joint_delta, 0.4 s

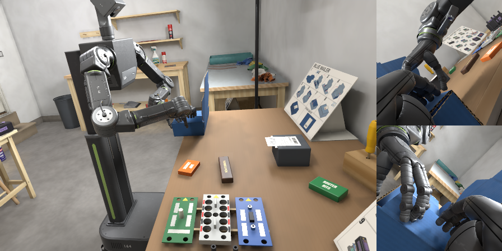R joints 21 46 -36 104 101 -59 -65, 428 -119 944, 3 38 -92, 8 92 38, 54, tips 13 6 105, 18 74 105, 3 73 105, -10 73 102, -22 71 93. L joints 32 29 -93 120 -39 -55 78, 352 -82 919, 45 -37 -81, -62 52 -58, 75, tips 13 5 105, 17 -83 105, 3 -84 105, -10 -84 102, -24 -83 88. Torso joints 814. Base. Camera 619 -1187 1360, -16 91 -38, 99 14 -10

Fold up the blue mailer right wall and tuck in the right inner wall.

R515457476465474505492490t500508500i500494500m500497500r500498500l499501499 L501500500498508499498485t500500500i501502500m501508500r500501500l500500500 B500500500
